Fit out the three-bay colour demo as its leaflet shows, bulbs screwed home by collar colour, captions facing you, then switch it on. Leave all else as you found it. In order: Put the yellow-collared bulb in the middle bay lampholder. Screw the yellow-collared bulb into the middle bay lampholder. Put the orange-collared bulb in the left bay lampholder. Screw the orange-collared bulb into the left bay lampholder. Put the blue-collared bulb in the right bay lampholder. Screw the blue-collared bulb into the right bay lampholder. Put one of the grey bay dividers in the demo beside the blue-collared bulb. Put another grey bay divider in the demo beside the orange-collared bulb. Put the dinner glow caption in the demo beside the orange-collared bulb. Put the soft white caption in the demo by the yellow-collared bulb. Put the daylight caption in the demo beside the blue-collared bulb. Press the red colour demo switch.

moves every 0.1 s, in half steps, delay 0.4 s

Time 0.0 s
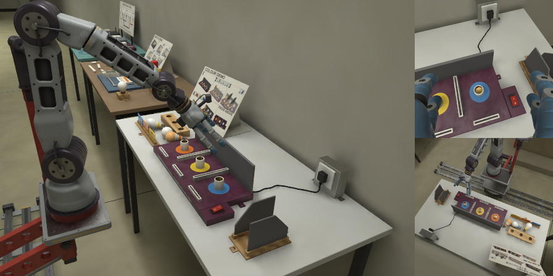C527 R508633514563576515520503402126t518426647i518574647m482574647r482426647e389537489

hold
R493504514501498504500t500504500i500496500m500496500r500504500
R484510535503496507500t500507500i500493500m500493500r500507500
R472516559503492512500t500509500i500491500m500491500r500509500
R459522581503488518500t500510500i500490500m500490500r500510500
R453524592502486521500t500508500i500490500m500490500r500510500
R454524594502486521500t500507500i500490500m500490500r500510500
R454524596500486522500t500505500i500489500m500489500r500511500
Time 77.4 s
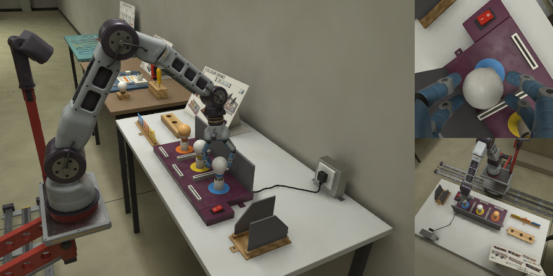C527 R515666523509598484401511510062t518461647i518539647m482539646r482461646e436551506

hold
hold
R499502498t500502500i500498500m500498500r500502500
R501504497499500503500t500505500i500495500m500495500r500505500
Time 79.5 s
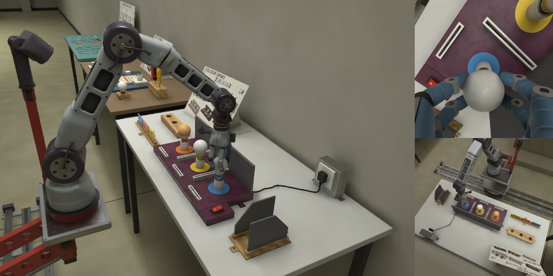C527 R516667523500600500547500589042t519471646i518528646m482529646r482471646e440552502

R500500500500612500500t499508499i500490498m500490498r500511498
R500500500500612500500t499509498i500488497m500488497r500513497
R500500500500614500500i500487497
R500500500500614500500t500508498i500489497m500489497r500511497
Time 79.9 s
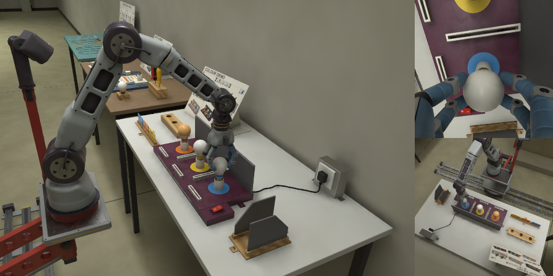C527 R516667522500600500597500524042t519471646i518529646m482529646r482471646e440552502

R500500500500614500500t500507499i500490498m500490498r500510498
R500500500499614498500i500491498m500491498r500509498
R500500500499612498500t500506499i500492498m500492499
R500500500500612500500i500493498m500493498r500508498
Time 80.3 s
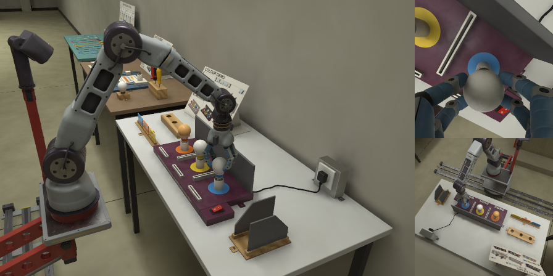C527 R516667522500600500582500443041t518471646i518528646m482529646r482471646e440552502

R500500500500614500500t500504499i500494499m500494499r500506499
R500500500500614500500i500495499m500495499r500505499
R500500500500614500500t500503499
R500500500500614500500
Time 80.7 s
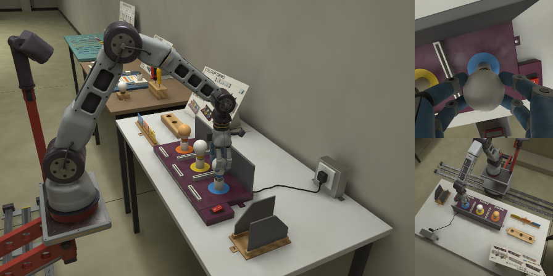C527 R516667522500600499513499401042t519471647i518529646m482529646r482471646e440552502

R500500500500606500500t499504499
R500500500500566500500t499506499i500492498m500492498r500508498
R500500500500524500500t500507499i501491498m501491498r501509498
hold
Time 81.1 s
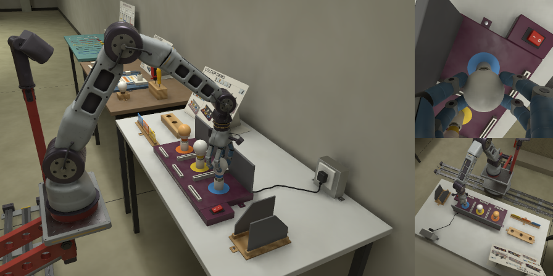C527 R516667522499600500434499425043t519470646i518529646m482529646r482471646e440552502

hold
R500498500t500504499i500494499m500494499r500506499
R500496500t500501500i500498500m500498500r500502500
Rt500499500i500501500m500501500r500499500
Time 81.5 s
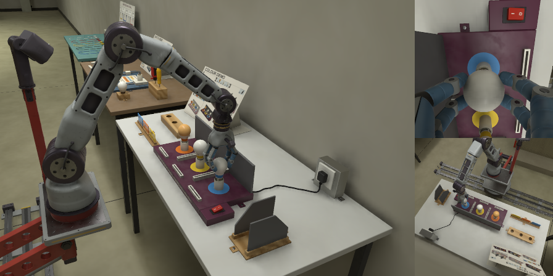C527 R516667522499600500410499457042t519471647i518529646m482529646r482471646e440552502

R500496500500492500500
R500496500500454500500t500499500i500501500m500501500r500499500
R500498500500412500500t500499500m500501500
R500500500500390500500t500497500i500503500m500503500r500497500
R500500500500386500500t500494500i500506500m500506500r500494500
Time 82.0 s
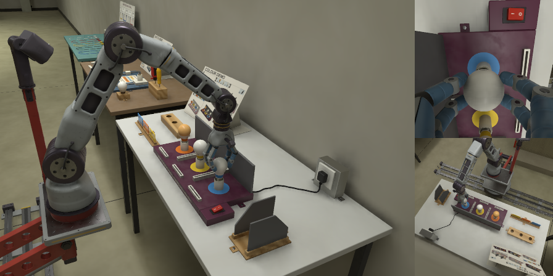C527 R516667522499600500410499456044t519470647i518530647m482530646r482470647e440552502

R500500500500386500500i500506500m500506500
R500500500500386500500i500504500m500504500
R500500500500388500500
R500500500500388500500
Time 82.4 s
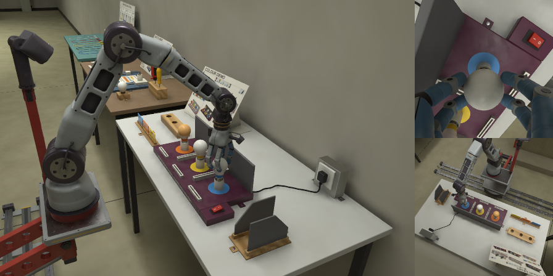C527 R516666522500600500455499411049t519467647i518532647m482532646r482468647e440552502

R500500500500386500500
R500500500500386500500
R500500500500386500500
R500500500500386500500
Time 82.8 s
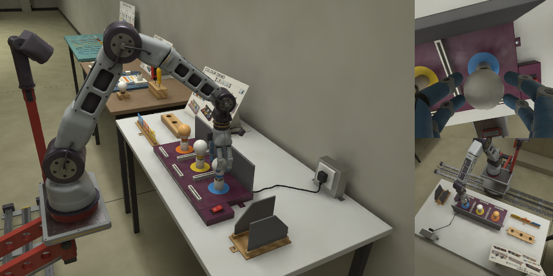C527 R516666522500600499536499407058t519463647i518537647m482537646r482463647e439552502

R500500500500388500500
R499500498500388500500
R499500498500386500500
R500500500500386500500
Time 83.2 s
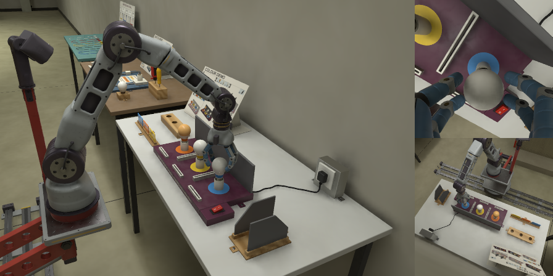C527 R516666523501600500594499466058t519463647i518537647m482537646r482463647e439552502

R500500500501388502500
R500500500498388501500
R500500500500386500500
R500500500500386500500
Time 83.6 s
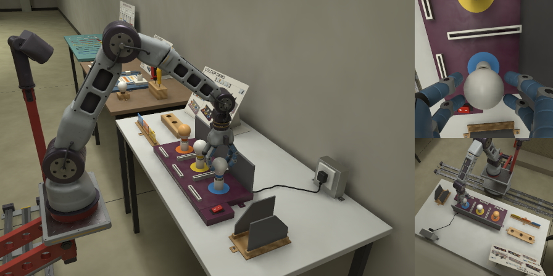C527 R516666522501600500588499547058t519463647i518537647m482537646r482463647e439551502

R500502500500386500500
R501500502500386500500
R500500500500388500500
R500500500500388500500
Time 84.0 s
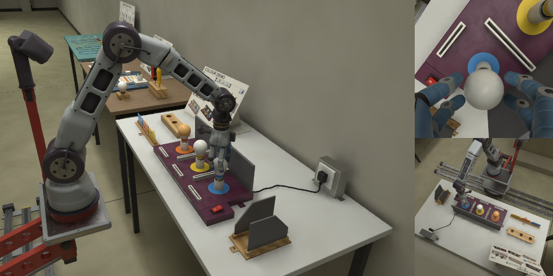C527 R516666522500600501524499597058t519463647i518537647m482537646r482463647e439551502

R500500500500386500500
R500500500500386500500
R500500500499388498500
R500500500499394498500
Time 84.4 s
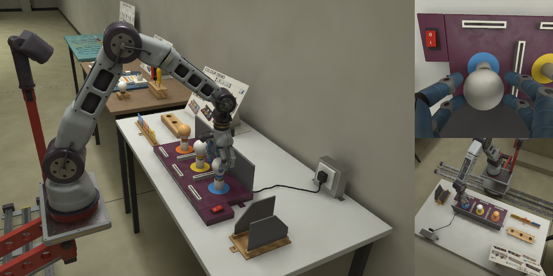C527 R516666522499600501443499582058t519463647i518537647m482537646r482463647e440552502

R500500500500434500500
R500500500500476500500
hold
hold
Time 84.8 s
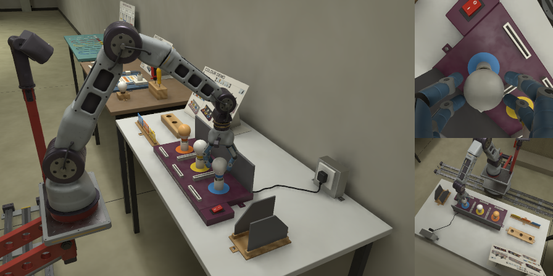C527 R516666522500600500401500513058t519463647i518537647m482537646r482463647e440552502

R500502500t500502500i500498500m500499500r500502500
Rt500505500i500495500m500495500r500505500
R500504500
R500504500500508500500t500505500i500495500m500495500r500505500
R500504500500546500500t500504500i500496500m500495500r500504500
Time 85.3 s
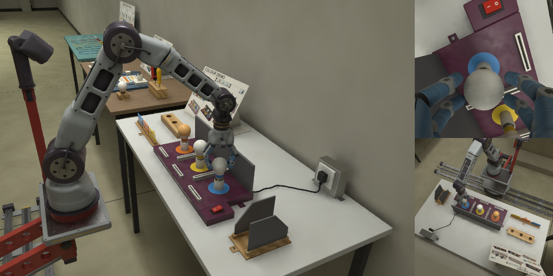C527 R516666522500600500400500493058t519463647i518537647m482537646r482463647e439552502

R500500500500588500500t500505499i500493499m500493499r500507499
R500500500500610500500t500511497i500484496m500485497r500516496
R500500500500614500500t500517494i500476492m500477493r500524492
R500500500500614500500t499514496i500480494m500480494r500520494
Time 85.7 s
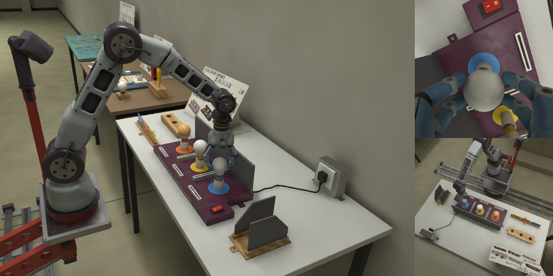C527 R516667522500600500400500496048t519468647i518532647m482532646r482468647e440552502

R500500500500612500500t499511497i500484496m500484496r500516496
R500500500500612500500t499509498i500487497m500486497r500514497
R500500500500614500500t499508498i500488497m500488497r500512497
R500500500500614500500i500489497m500489497r500511497
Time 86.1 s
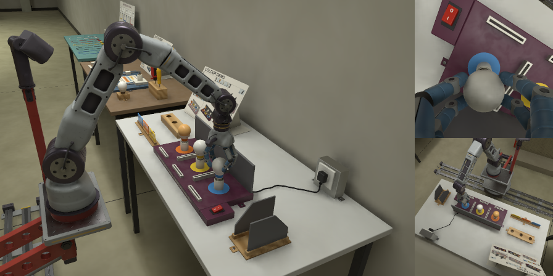C527 R516667522500600500423500564041t519472646i518529646m482529646r482471646e440552502

R500500500502614499500t500507499i500490498m500489498
R500500500502614499500
R500500500500612500500t500508498
R500500500500612500500t499507498r500510498
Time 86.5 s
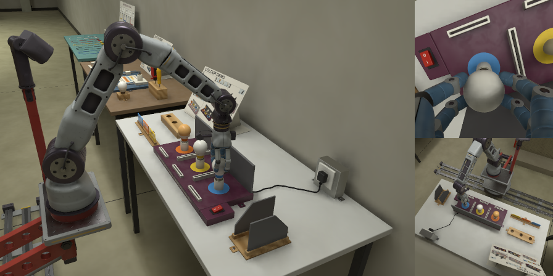C527 R516668522500600500496500600042t519471646i518529646m482529646r482471646e440552502

R500500500500614500500t499506498i500491498m500491498r500509498
R500500500500614500500i500492498r500508498
R500500500500614500500i500491498
R500500500500614500500t500508498i500489497m500489497r500511497
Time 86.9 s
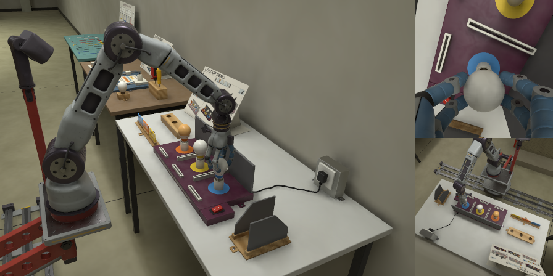C527 R516668522500600500572500570042t519471646i518529646m482530646r482471646e440552502

R500500500500612500500t500509498i500488497m500487497r500513497
R500500500500612500500i500487497
R500500500500614500500
R500500500499614498500i500488497
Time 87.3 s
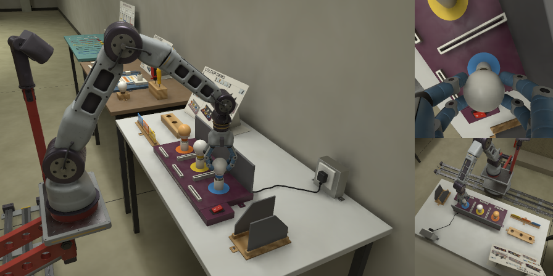C527 R516668523500600500600500492042t519471646i518529646m482530646r482471646e440552502

R500500500499614498500
R500500500500614500500
R500500500500612500500
R500500500500612500500t499508498i500489497m500488497r500511497
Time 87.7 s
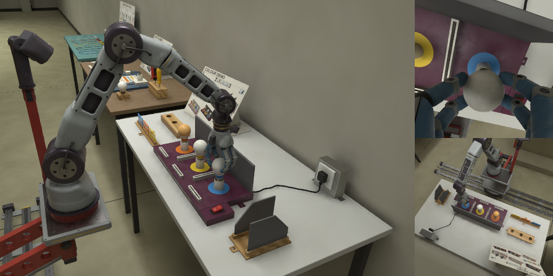C527 R516668522500600500561500421042t519471646i518529646m482529646r482471646e440552502

R500500500500614500500
R500500500500614500500
R500500500500606500500
R500500500500566500500
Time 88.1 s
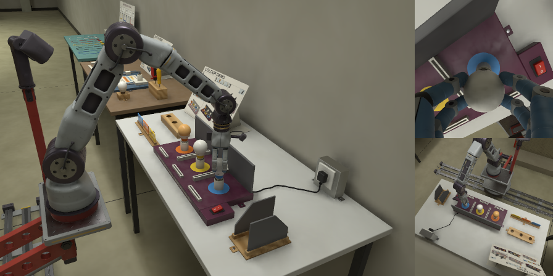C527 R516668522500600499481499402042t519471646i518529646m482529646r482471646e440552502

R500500500500524500500
hold
hold
R500498500t500506499i500491498m500490498r500509498
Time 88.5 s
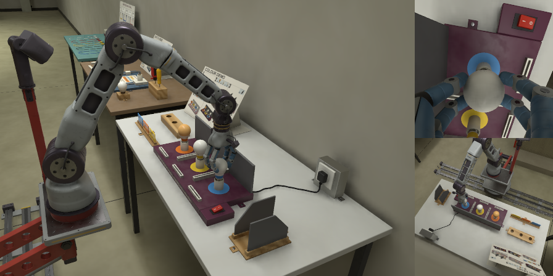C527 R516668522499600500415499447042t519471646i518529646m482530646r482471646e440552502

R500496500t500502500i500497500m500497500r500503500
Rt500499500i500501500m500501500r500499500
R500494500500492500500
R500494500500454500500t500499500i500501500m500501500
R500498500500412500500r500499500
R500502500500390500500t500497500i500503500m500503500r500497500
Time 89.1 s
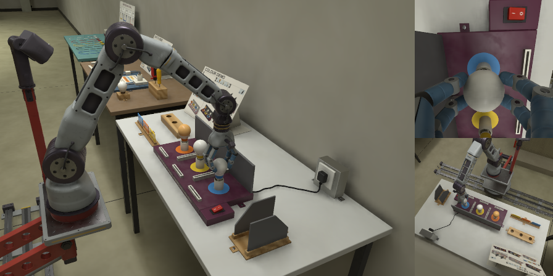C527 R516668522499600500410499456043t519471646i518529646m482530646r482470646e440552502

R500500500500386500500t500495500i500506500m500505500r500495500
R500500500500386500500t500495500m500505500r500495500
R500500500500386500500
R500500500500386500500
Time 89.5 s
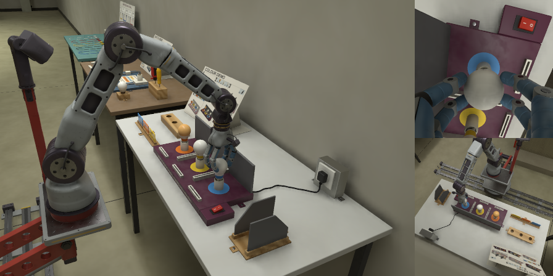C527 R516667522499600500429499429045t519469646i518531646m482531646r482469646e440552502

R500500500500386500500
R500500500500384500500
R498500501500384500500t499499500
R498500501500386500500
